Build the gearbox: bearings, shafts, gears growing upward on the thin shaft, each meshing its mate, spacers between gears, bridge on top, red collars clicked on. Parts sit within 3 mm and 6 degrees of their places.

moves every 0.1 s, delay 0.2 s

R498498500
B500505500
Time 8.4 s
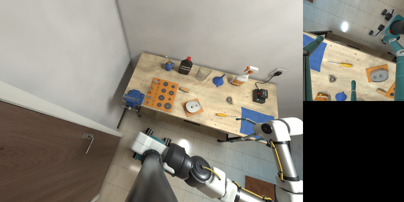C570 R647706261500600500411500546175t500404700i583548700m417548700e629648173

B501516500
R497498500 B502532500
B503547500
B504557500
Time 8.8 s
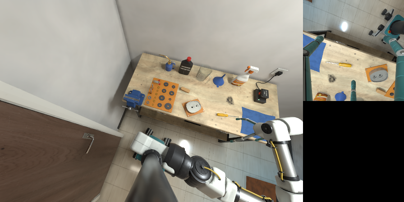C570 R644707263499600500411499546175t500404700i583548700m417548700e625649176

B504561500
B503558500
B503549500
B503536499
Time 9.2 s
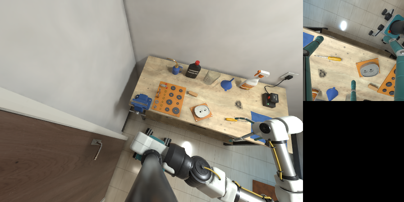C570 R645705263501600500411501546175t500404700i583548700m417548700e629649174

B502520499
hold
hold
hold
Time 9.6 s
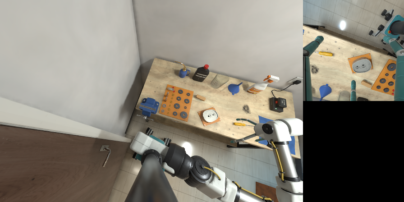C571 R651705259500600499411501546175t500404700i583548700m417548700e635648169

hold
hold
hold
hold
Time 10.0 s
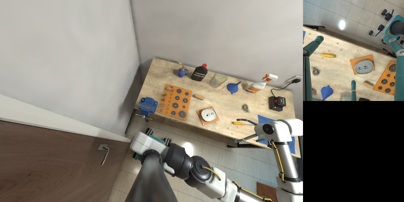C570 R648707261499600500411499546175t500404700i583548700m417548700e628648173

hold
hold
hold
hold
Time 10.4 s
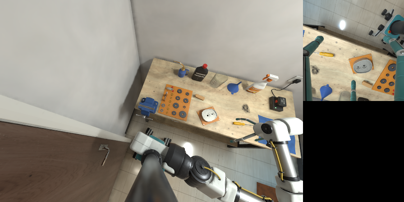C570 R647706262500600500411500546175t500404700i583548700m417548700e630648173

hold
R490502513t500502500i498499500m502499500
R481506529t500508500i493496500m507496500
R471511546500499500500t500512500i490494500m510494500
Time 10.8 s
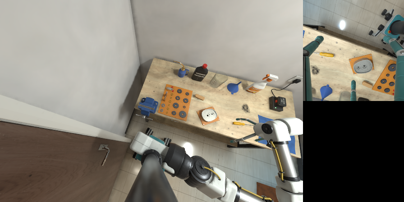C570 R647706262500600500411500546175t500404700i583548700m417548700e630649173

R466513554t500511500i490494500m510495500
R461515557500498500500t500511500i491495500m509495500
R458515557t500511500i490495500m509495500
R456515556500498500500t500511500i491495500m509494500
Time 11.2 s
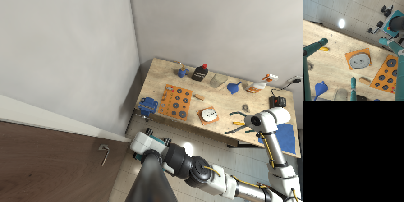C570 R637710279500600500411500545149t500419700i570540700m430541700e635658190

R455515555t500511500i491495500m509494500
R453515553501498500500t500511500i491494500m509494500e501521558
R451516551t500511500i491494500m510495500e499512554
R448516548501498499500t500511500i490494500m510495500e497508552
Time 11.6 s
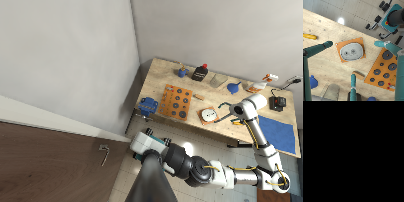C570 R622716297500600499410500543121t500434700i558534700m442533700e638668211

R445515545501498500500t500511500i490495500m510495500e495502552
R442515541501498500500t500511500i490495500m510494500e492505551
R440515537500498500500t500512500i490494500m510494500e490506549
R437515532501498500500t500512500i490494500m510494500e489502546
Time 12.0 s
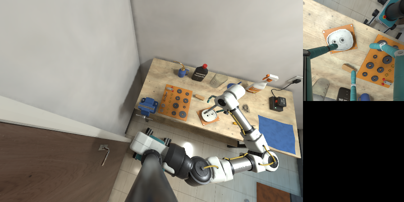C570 R605722313500600500409500541092t500448700i546527700m454527700e636670230

R435515527500498500500t500512500i490494500m510494500e487502545
R432514520501498500500t500512500i489494500m510494500e485504542
R430513514500498500500t500512500i489494500m511494500
R429512507501498500500t500506500i490494500m511494500
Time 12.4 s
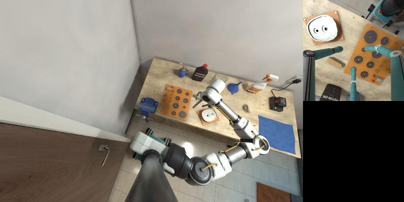C570 R583728323500600500408500539062t500464700i533519700m467519700e631671247

R428512501t500505500i495497500m505497500e481503537
R428512496500498501500t500503499i498499499m502499499e480499536
R428510494t500511498i489494497m510494497e477501537
R428511493t500501500i499499500m502499500e472509538
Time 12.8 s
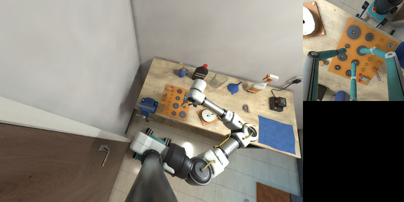C570 R560732324501600500407501537043t500473700i524514700m476514700e624673262

R428511493
R428511493
R430513493e463506538
R442525494e469502530
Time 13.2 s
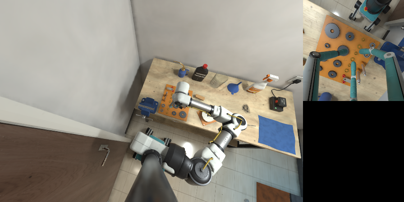C570 R536736322500600500407500536039t500474700i523513700m478513700e613676276

R458540496
R477555497
R490561498
R497555498
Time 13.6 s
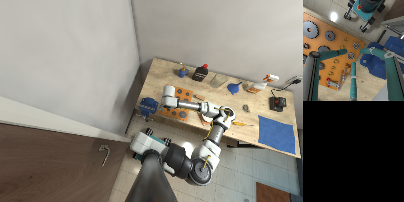C570 R520748320500600499407501536039t500474700i523513700m478513700e604680284

R499542499501499500500
R499524499
hold
hold
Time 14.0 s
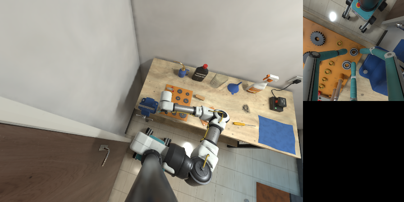C570 R520764320500600500407500536039t500474700i523513700m478513700e602689281

hold
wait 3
R497498500
hold
hold
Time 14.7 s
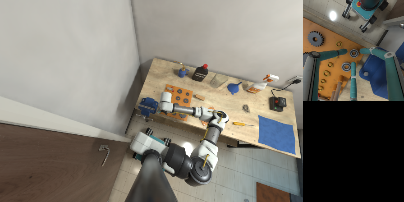C570 R519764320500600500407500536039t500474700i523513700m478513700e602689281

hold
hold
R499505499
R499511499
R499516498
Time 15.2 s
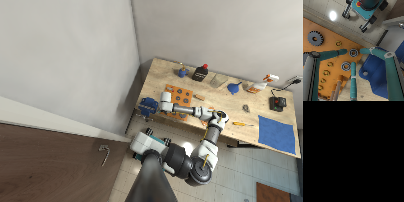C570 R519764320500600500407500536039t500474700i523513700m478513700e602689281

R499515499
hold
hold
R499504499m499501500
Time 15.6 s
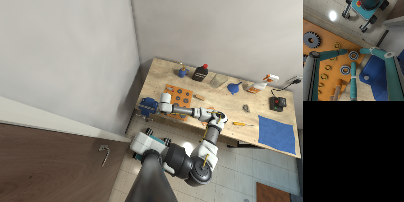C570 R519769320500600500407500536039t500474700i523513699m478513699e601691281

hold
Ri500501500
R499503499
hold
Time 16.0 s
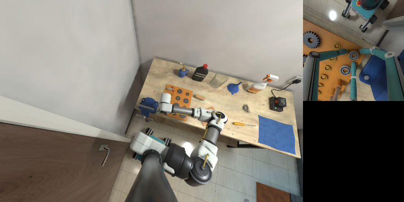C570 R519769320500600500407500536039t500474699i523513699m478513699e601691281

Ri500500501m499501501
R499500499
R499498499
Rt500499500m499501501
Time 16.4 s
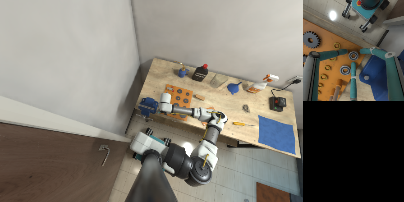C570 R519769320500600500407500535039t500474699i523513699m477513699e601691281

hold
Rm499500500
hold
Rm500499500
Rt500501500i498499500m502499500
Rt500505500i495497500m505497500
Rm505497500
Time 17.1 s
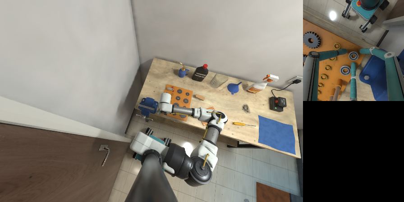C570 R519769320500600500407500536041t500473699i523513700m476513700e601691281

Rt500505500i495497500m505497500
Rt500505500i495497500m505497500
Rt500505500i495497500m505497500
Rt500505500i499499499m501500499
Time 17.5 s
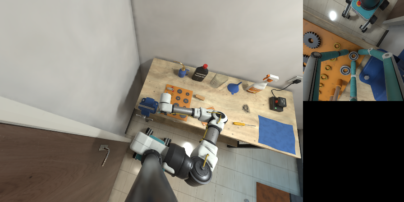C570 R519769320500600500407500536028t500479699i517510700m482510700e601691281

Rt500503499i495497498m506497498
Rt500506498i489494496m511494496
Rt500510496i484491494m516490494
hold
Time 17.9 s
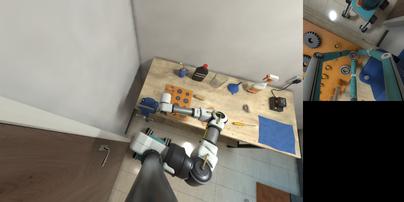C570 R519769320500600500407500536025t500482700i516509700m484510700e601691280

R498500499
R498501499
hold
R499498500
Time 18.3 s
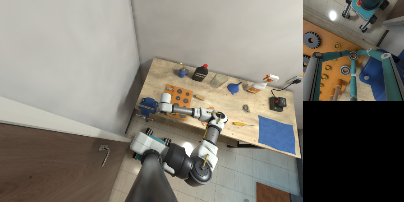C570 R519769320500600500407500536023t500482699i515509699m484509699e601691280

R499492500
R499484500
R499469500
R498453500
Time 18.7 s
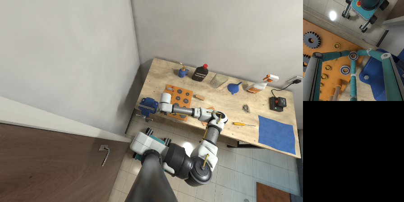C570 R519767320500600500407500536023t500482699i515509699m484508699e602690281

R499440500e507466510
R500433499
R515442498500501500500
R537460496500503500500
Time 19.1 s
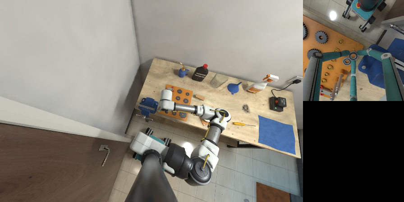C570 R519749320500600501407500536023t500482699i515509699m484508699e603681284

R557480494499504500500
R568492493499505500500
R570497493499505500500m515493495
R569499493500506499500
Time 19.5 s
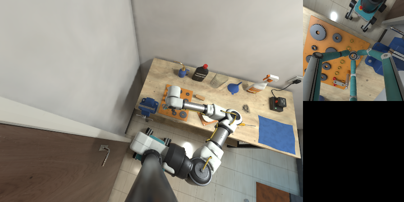C570 R536739318500600500408500539023t500482699i515509699m484508699e616674274

R569499493500506499500
R569499493500507499500
R569499494500507499500
R569499493500507499500
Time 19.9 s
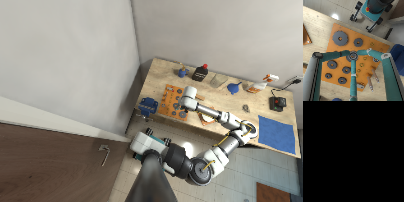C570 R559739317500600500411500546023t500482699i515509699m485509699e628672256

R569499494500507499500
R569499493500507499500e517488451
R569499493500507499500
R569499493500507499500
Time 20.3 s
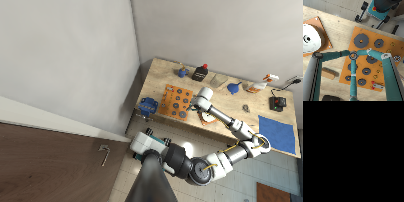C570 R583739315500600500415500553023t500482699i515509699m485509699e635669240

R569501494500507499500
R570503494500507499500i485493495m514491495
R569508494500507499500
R567513493500507500500
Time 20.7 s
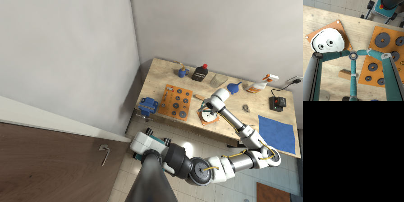C570 R607740313500600500420500560023t500482699i515509699m485509699e638666227

R561524494500506500500
R555534494500505499500e500506488
R539540496500504499500e499509493
R524538497e499508497
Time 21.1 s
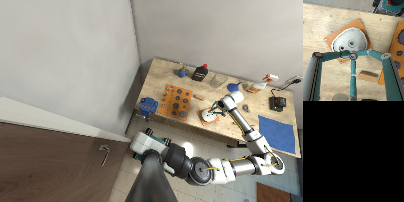C570 R629748311499600500424500566023t500482699i515509699m484508699e638667221

R509527498e499507499
R502514499501501499500e499506499
Re500502499
Ri486491495m515493495
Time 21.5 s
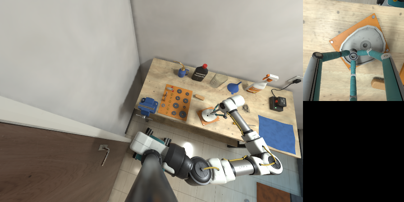C570 R635758311500600500426500567023t500482699i515509699m484508699e637669220

hold
hold
R498504500
R499510500
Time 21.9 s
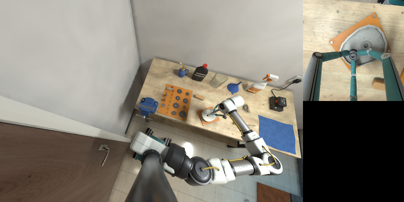C570 R635758311500600500426500568023t500482699i515509699m485509699e638669220

R499513500
R499511500
R498506500
hold
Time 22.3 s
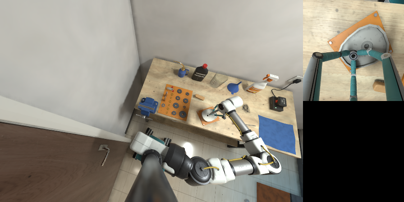C570 R635762311500600500426500568023t500482699i515509699m485509699e637670220

hold
Rt500507498i489495497m511494497
R499498499t500502499i496498499m504498499
R499495500t500499500i501500500m499500500
R499492500t500499500i501501500m499501500
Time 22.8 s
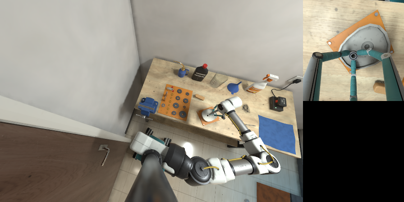C570 R635762311500600500426500568023t500481699i516509699m484509699e637671221

R499487501t500498500i501501500m498501500
R499485500t500498500i502501500m498501500
R499488500t500498500
R499493499i503502500m498501500
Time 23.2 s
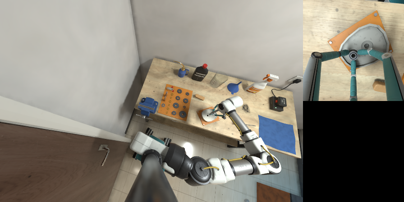C570 R636759311500600500426500568028t500479699i518510700m482510700e637670220

hold
Rt500499501
hold
Rt500499500
R496490500t500495500i504503500m495503500
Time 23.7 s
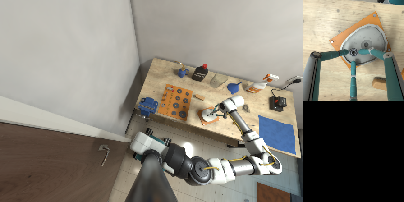C570 R636758311500600500426500568033t500477700i520512700m480511700e638669220

R493475501500499500500t500489500i509505500m490506500
R481461503500498500500t500485500i513508500m486508500
R465456506500496500500t500488500
R449461509500494500500t500494500
R438470512499493500500
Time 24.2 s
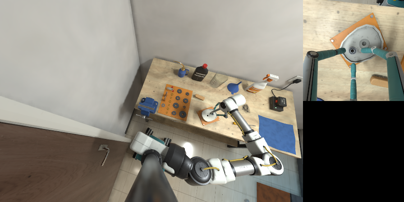C570 R632750312500600501425500567059t500464700i531518700m469518700e638667220

R432480514499492500500e497498527
R429487515500491500500e495501532
R428493514500491500500e494502533
R428497513500490501500
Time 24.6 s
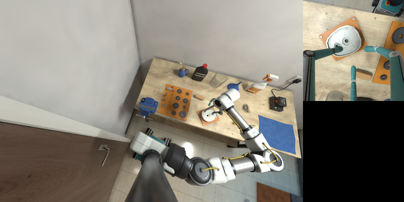C570 R612741316501600500420500560066t500460700i534520700m466520700e637666229

R428498513500490501500
R428499514500490501500
R428499514500490500500
R427499513500490500500
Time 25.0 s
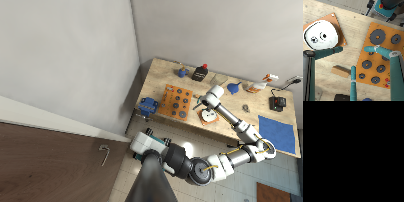C570 R589740320500600500414500551066t500460700i534520700m466520700e633669243

R428499513500490500500e477506548
R428499513500490501500e473505549
R428499514500491501500e470504549
R428499514500491500500
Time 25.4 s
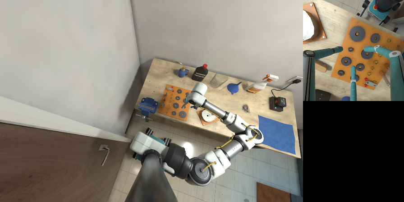C570 R565740325501600500408500540066t500460700i534520700m466520700e625671261

R428499514500492500500
R428499514500492500500
R434507512500493500500
R445521510500495500500
